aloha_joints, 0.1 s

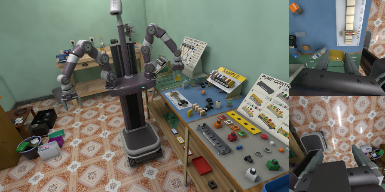R joints 60 11 20 104 0 45 -60, 240 -497 141, 0 0 -100, 0 -100 0, 94. L joints 58 -8 19 131 -1 39 110, 183 392 151, -1 1 -100, -22 -97 -1, 45. Torso joints 635. Base. Camera 1386 -256 776, -83 22 -51, 31 94 -10
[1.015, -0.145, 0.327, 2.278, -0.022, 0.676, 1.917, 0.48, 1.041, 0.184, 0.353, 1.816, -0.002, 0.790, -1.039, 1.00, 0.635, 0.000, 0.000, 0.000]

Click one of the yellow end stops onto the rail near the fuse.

[0.881, -0.174, 0.405, 2.387, -0.006, 0.521, 2.183, 0.37, 1.041, 0.183, 0.355, 1.814, -0.001, 0.790, -1.041, 1.00, 0.635, 0.000, 0.000, 0.000]
